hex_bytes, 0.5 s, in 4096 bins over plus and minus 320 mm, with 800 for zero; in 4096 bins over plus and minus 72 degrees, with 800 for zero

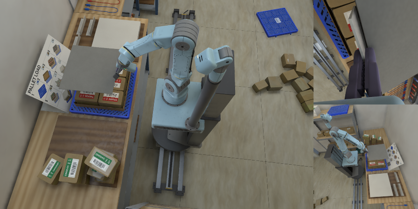R -210 1081 667, -41 91 4, -90 -42 10, 2. Base. Camera 1391, 0 92 39, 100 0 0

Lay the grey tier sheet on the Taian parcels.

AA980B814806804803FFF800800800
